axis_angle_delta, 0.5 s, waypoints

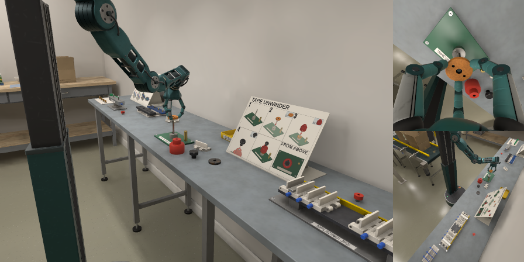R 432 377 138, 0 0 -100, 49 -87 0, 50, tips 0 -33 152, 30 17 152, -29 17 152. Base. Camera 55 -1075 517, 32 90 -30, 94 -33 0

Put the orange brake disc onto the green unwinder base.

position: 0.0 -0.1 -5.1; rotation: 0.09 -0.84 -0.54 0.1; gripper: 3.5; thumb: -0.1 2.5 -1.0; index: -3.0 -1.4 -1.4; middle: 3.1 -2.2 -1.8
base: 0.0 0.0 0.0
